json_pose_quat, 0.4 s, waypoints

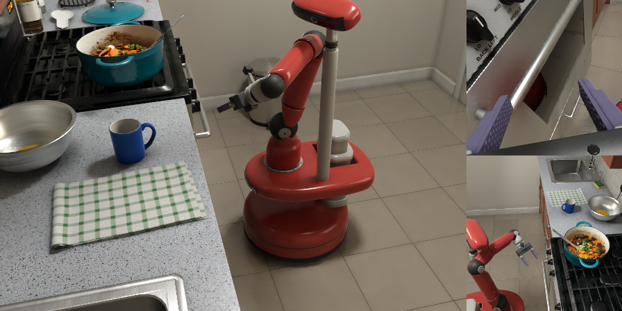R 307 175 802, 52 -65 -56, -81 -58 -8, 76. Camera 564 1701 1645, -14 -81 -56, -98 20 -5
{"arm": {"position": [0.307, 0.175, 0.802], "rotation": [0.181, 0.776, -0.423, 0.432], "gripper": 0.076}}

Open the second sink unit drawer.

{"arm": {"position": [0.313, 0.247, 0.785], "rotation": [-0.001, 0.773, -0.487, 0.405], "gripper": 0.062}}
